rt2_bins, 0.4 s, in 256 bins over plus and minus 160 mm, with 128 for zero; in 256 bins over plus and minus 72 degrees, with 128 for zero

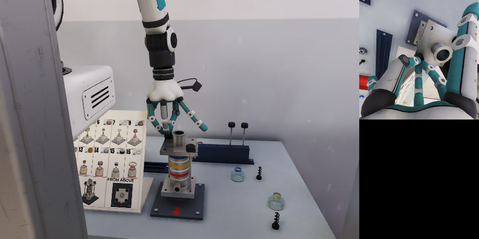R 414 -165 224, -6 -5 -100, -84 54 2, 3, tips 0 -7 145, 108 -35 133, 4 8 146, -9 9 147, -113 -37 129. Base. Camera -326 -287 520, 94 11 -34, 11 -99 -1

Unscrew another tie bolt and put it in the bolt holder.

0 130 128 137 127 127 102 231 128 128 127 128 128 128 127 127 127 128 128 128 128 128 128 128 128 128
